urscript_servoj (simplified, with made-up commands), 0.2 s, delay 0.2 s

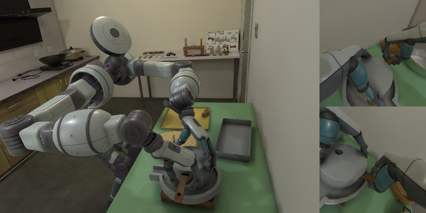R joints -10 91 52 97 88 -58 3, 702 -635 144, 3 -2 -100, 99 10 3, 18, tips 22 37 153, 30 76 155, 5 74 154. L joints 126 -10 -89 73 64 -48 83, 701 -522 141, -21 -53 -82, -93 37 0, 119, tips 23 32 141, 30 -138 148, 6 -137 150. Torso joints 277. Camera 841 -1159 678, -31 85 -42, 95 29 -10
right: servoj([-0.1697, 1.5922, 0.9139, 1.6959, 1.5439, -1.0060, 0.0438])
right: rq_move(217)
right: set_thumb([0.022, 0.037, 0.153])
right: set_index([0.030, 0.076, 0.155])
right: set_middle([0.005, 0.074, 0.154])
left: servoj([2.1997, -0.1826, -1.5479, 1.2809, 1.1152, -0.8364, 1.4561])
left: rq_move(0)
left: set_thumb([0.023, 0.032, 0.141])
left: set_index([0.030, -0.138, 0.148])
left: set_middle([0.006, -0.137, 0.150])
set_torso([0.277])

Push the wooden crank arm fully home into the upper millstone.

right: servoj([-0.1674, 1.5917, 0.9102, 1.7066, 1.5645, -0.9958, 0.0160])
right: rq_move(249)
right: set_thumb([0.024, 0.058, 0.147])
right: set_index([0.029, 0.063, 0.150])
right: set_middle([0.006, 0.069, 0.152])
left: servoj([2.1991, -0.1819, -1.5501, 1.2826, 1.1096, -0.8335, 1.4566])
left: set_thumb([0.022, 0.034, 0.140])
left: set_index([0.030, -0.133, 0.150])
left: set_middle([0.006, -0.135, 0.150])
